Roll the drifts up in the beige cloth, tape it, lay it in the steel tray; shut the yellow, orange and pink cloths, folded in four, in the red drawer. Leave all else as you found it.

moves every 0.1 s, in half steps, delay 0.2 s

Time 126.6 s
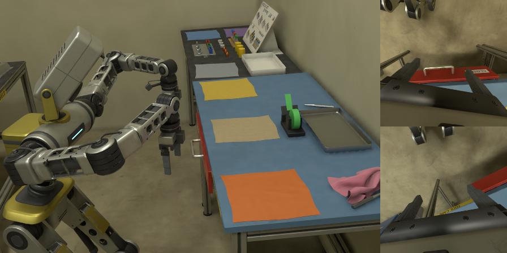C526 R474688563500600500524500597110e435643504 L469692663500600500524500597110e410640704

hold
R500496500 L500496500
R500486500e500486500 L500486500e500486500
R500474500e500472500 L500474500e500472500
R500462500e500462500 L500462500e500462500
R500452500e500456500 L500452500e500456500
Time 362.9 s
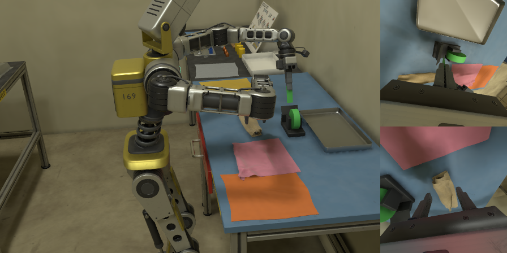C526 R554693647497591541400500493060e545633554 L592669669502593464507464407002e524621717

L477502508495472494500
L472502511492468493500
L470502512492466493500
L470500512492466493500
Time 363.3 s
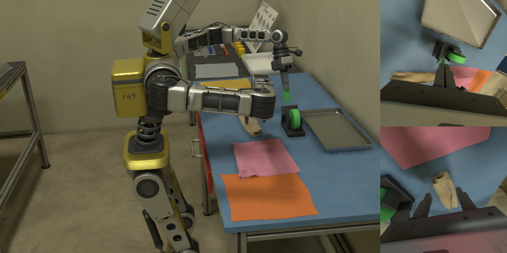C526 R554693647497591541400500493060e545633554 L587670670514592462522460411002e517622726

L470502512492466493500
L471502514492464493500
L471502514492464493500
R500500500500500500497 L470502512492466493500e455494527
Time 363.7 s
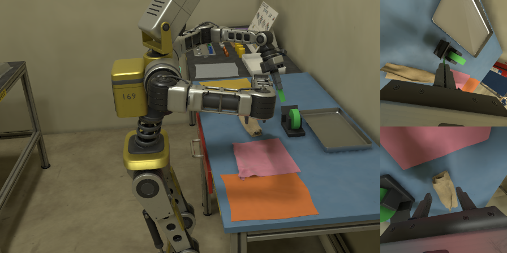C526 R554693647497591541400500493060e545633554 L581670673529588463541453422002e506623735

R505500502498500501500 L468508506492466493500
R510500502 L467514500494464492500
R512500503496500502500 L465520496494464492500
R512500503 L467520496492464493500
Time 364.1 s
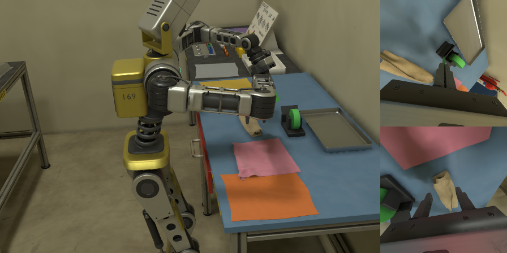C526 R555693647497592540400499493057e545633554 L575671674542585467555447435002e499622739

R513500505496500502500 L465520496492464493500
R513500505496500502497 L464520495492466493500
R513500505 L465520496492466493500
R513500505498500501500 L465522496492464493500
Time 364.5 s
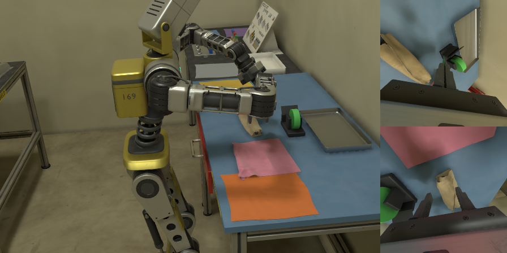C526 R558693648495593538400498493057e546633557 L568675673555580475566441453002e493624742

R513500505496500502500 L464522495492464493500
R515502508495500503500 L465524492492464493500
R516506519495500503500 L464530484493464490500
R516512530495500503497 L462536476493464490500
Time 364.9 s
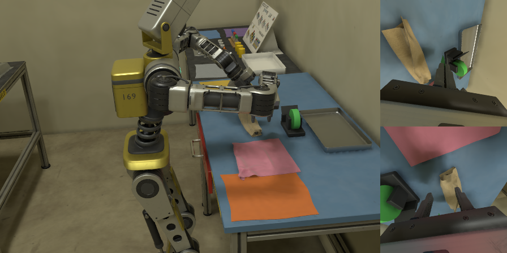C526 R561693649494593535400496493054e546633561 L559681672565575488572434478002e492629743

R517512532495500503500 L463534473492468493500
R515510528496500502500 L468530475493472494500e547540465
R512508521496500502500 L475526481496476495500
R508506516 L482520486498482496500
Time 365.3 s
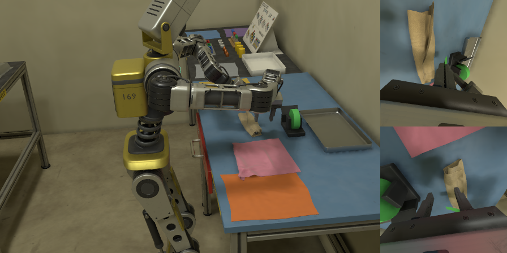C526 R564695655492594532400494493051e546634568 L552687667570571499571430496002e498636739

R504502509 L492510493
R502500504500500500500 L496502497499498498500
L500500500
hold
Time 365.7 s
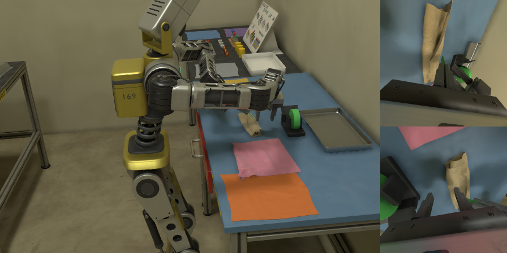C526 R565696658491595531400493493051e545635574 L549690665572569505569428504002e505643733

hold
L500500500
R501502502 L500502500
R499502507 L498506501
R497502512 L500510500
R497502517 L500512500
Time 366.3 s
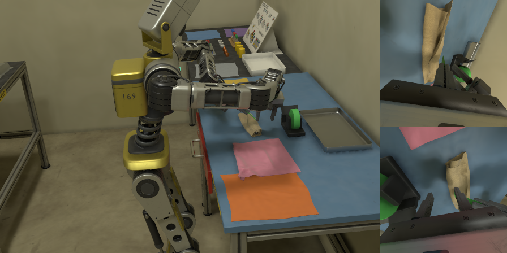C526 R565696658491595531400493493051e545635575 L549691665572569505569428504002e504643733

R496504520 L502514499
R496504520 L503516501
R496506520 L500518500
R498506519 L496516500
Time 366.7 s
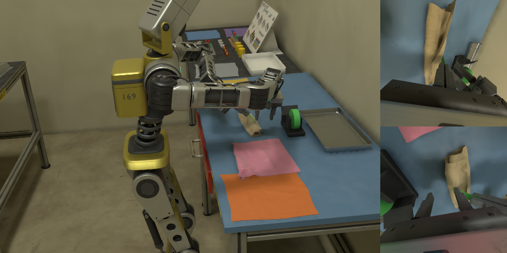C526 R565697661491595531400493493051e544636578 L549693665572569505569428504002e504644733

R498508519 L493514499
R496510515 L491514500
R496514511 L491516500
R498518505 L490516498
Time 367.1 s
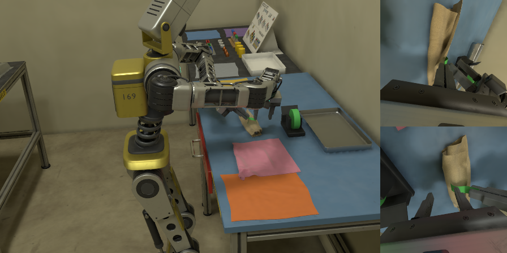C526 R564699666491595531400493493051e543637583 L548697665572569505569428504002e503646733

R499520503e497502504 L492512497
R500518500 L496508500
R500514500 L498506501
R500512500 L498504501
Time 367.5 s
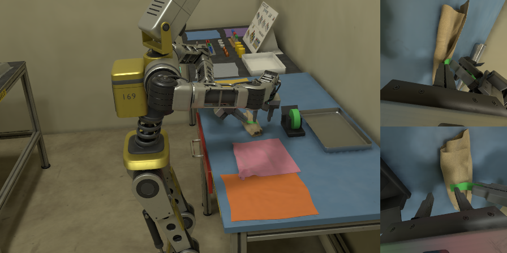C526 R563702667491595531400493493051e542638584 L546700665572569505569428504002e503648732

R500508500
hold
hold
hold
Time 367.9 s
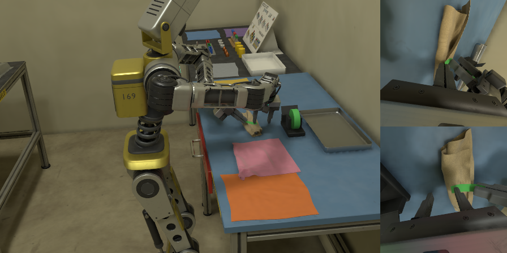C526 R564703667491595531401493493051e542639584 L546700665572569505569428504002e503648732

L500500500498500501510
L500500500498500501507
hold
hold
hold
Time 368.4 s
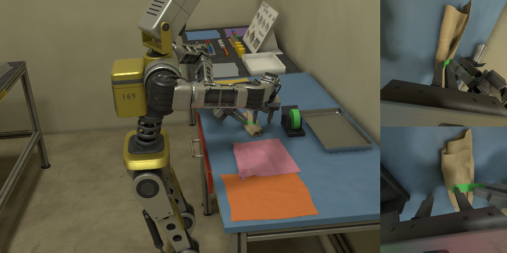C526 R564703667491595531401492493051e542639584 L546700665572569505569428505007e502648733

hold
L501500502500500500505
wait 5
L496496500
L488492499
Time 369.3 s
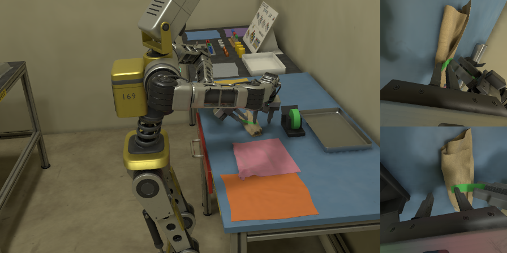C526 R564703667491595531401492493051e542639584 L546700665572569505569428505012e502648733

R500508500 L486490498
L487490500
hold
L497498499
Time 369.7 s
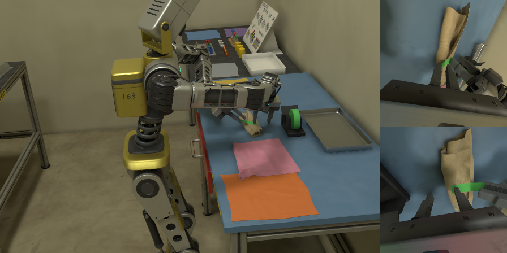C526 R563703667491595531401492493051e542639584 L544699665572569505569428505012e502648733

L500500500
hold
L501500502501500502500
L498504501501500506500
L494506501500500513500
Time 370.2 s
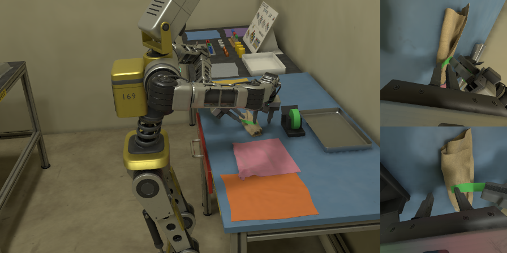C526 R563703667491595531401492493051e542639584 L543698664572570505570428505012e502648733

L490506502496500520500
L488506503495502522500
L488508508491506524500
L490508511487508524503
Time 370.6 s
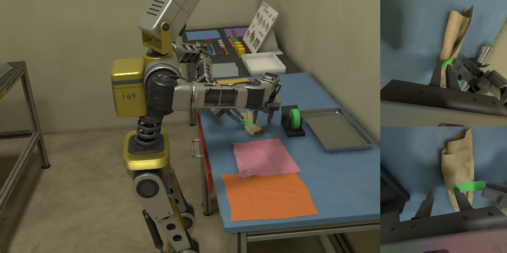C526 R564703667491595531401492493051e542639584 L541699665564577504577436506012e502646734

L491506518485510520500
L491502524482510517500
L495498531481510516500
L496496535480510514505
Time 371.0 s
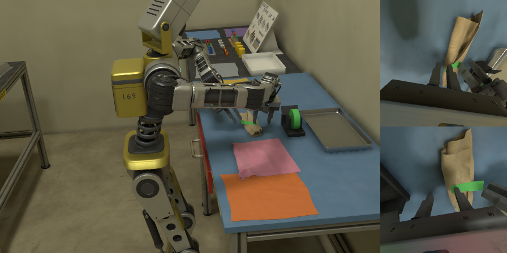C526 R564703667491595531401492493051e542639584 L539700668549586490587451506015e491638741

L496496535480510514500
L496496535481508516505
L502494537485504516500
L506490537491502518506
